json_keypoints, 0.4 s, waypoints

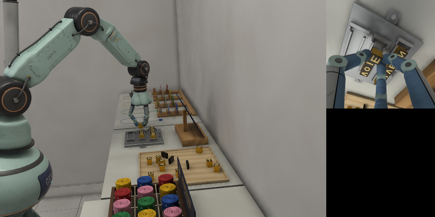R 408 378 867, 0 1 -100, 100 -4 0, 14, tips 0 -27 148, 7 6 147, -7 6 147. Base. Camera 403 -1138 1326, 6 96 -25, 99 -8 -6
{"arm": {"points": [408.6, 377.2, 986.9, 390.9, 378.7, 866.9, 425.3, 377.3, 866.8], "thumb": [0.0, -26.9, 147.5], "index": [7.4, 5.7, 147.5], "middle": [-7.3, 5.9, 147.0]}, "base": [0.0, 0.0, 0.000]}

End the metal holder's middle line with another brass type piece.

{"arm": {"points": [408.4, 380.0, 986.9, 398.3, 382.1, 866.9, 418.5, 381.8, 866.9], "thumb": [0.0, -12.3, 141.7], "index": [5.4, -4.1, 144.4], "middle": [-4.3, -3.9, 143.2]}, "base": [0.3, -0.5, 0.000]}
